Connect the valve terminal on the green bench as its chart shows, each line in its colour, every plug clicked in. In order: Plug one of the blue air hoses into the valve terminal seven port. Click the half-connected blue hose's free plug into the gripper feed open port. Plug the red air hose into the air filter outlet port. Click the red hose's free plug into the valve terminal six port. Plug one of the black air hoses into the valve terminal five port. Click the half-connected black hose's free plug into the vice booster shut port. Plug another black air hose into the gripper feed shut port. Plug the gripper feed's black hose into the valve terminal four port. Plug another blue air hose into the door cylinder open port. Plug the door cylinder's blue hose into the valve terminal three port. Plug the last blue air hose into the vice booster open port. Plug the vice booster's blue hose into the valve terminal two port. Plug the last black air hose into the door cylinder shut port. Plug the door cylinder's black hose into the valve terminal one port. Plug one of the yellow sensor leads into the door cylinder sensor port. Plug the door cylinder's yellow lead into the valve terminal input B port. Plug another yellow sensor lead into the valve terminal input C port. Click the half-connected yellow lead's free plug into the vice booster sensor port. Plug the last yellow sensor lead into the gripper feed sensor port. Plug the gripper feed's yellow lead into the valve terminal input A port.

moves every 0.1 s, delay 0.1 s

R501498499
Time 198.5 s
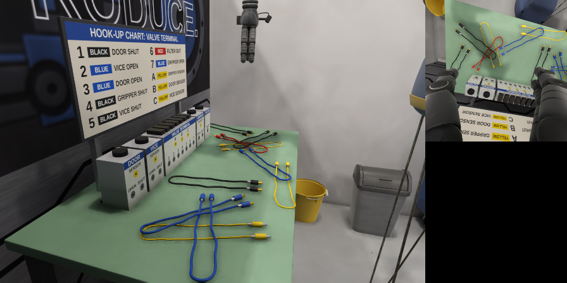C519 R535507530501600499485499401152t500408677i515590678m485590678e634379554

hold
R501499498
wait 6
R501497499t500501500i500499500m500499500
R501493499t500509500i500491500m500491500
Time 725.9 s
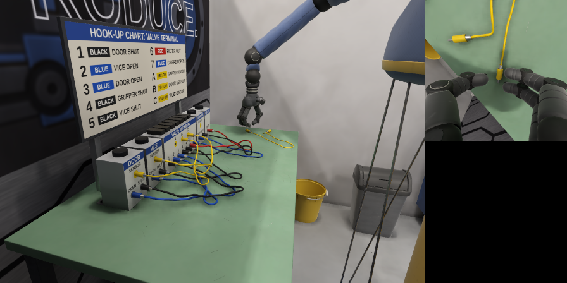C519 R550599593500600500421500438028t500474659i515524660m485524660e633441601

hold
hold
R499504496501497501500
R498511494502494502500
R498517493502494502500
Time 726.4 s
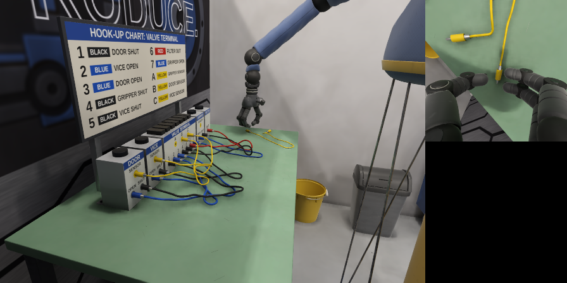C519 R550599593500600500422500437028t500474659i515524660m485524660e632441601

R499518495502496501500
R498515496
R500510498
R502504499
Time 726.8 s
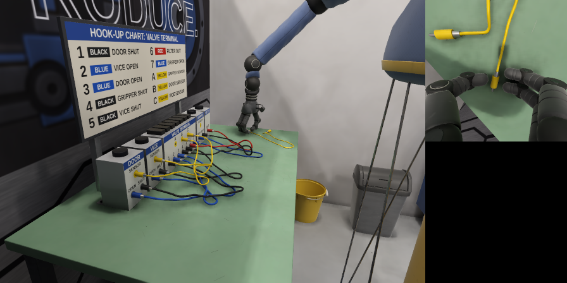C519 R548608591498600502426500433028t500474659i515524660m485524660e627443601

R502500499t500501500
hold
hold
Rt500505500i500496501m500495500
hold
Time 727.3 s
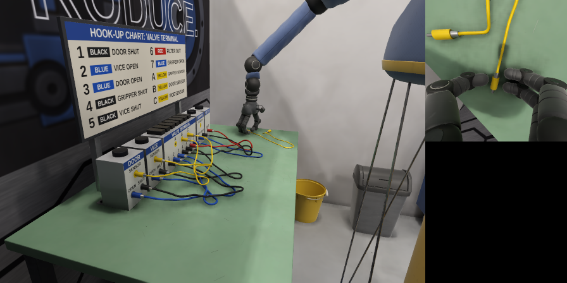C519 R548608591498600502426500433027t500474659i515524659m485524660e627444601

Ri500496501m500495500
Rt500503500i500496501m500495500
R502500499t500503500i500496501m500495500
Ri500496501m500495500
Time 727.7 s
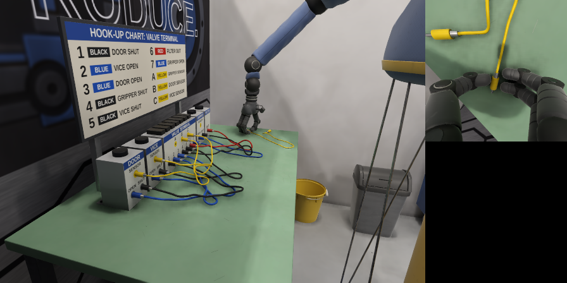C519 R548608591498600502426500433018t500479659i515520659m485519660e627444601

Rt500503500i500496501m500495500
Rt500503500i500496501m500495500
Rt500504500i500496501m500495500
Rt500499500i500501501m500499500
